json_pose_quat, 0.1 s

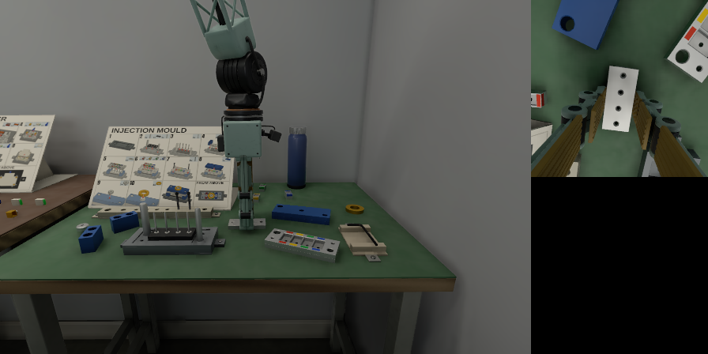R 707 -452 808, 0 0 -100, -100 -1 0, 39. Base. Camera 97 -494 1089, 96 -1 -28, -1 -100 -1
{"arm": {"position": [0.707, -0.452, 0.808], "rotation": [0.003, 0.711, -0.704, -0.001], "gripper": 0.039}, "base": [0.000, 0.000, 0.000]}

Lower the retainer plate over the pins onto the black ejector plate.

{"arm": {"position": [0.707, -0.452, 0.815], "rotation": [0.003, 0.711, -0.704, 0.000], "gripper": 0.035}}
